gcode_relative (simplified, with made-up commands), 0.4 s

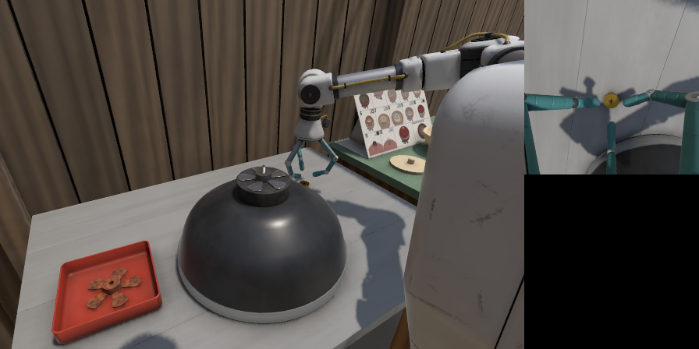R 620 -332 28, 0 0 -100, -94 35 0, 44, tips 0 -28 167, 24 14 168, -25 14 168. Base. Camera 36 222 487, 73 -49 -49, -55 -83 1

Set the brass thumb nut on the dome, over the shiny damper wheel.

G91 G1 X0.0 Y-0.2 Z-11.6 A0.0 B0.0 C0.0 S43.7
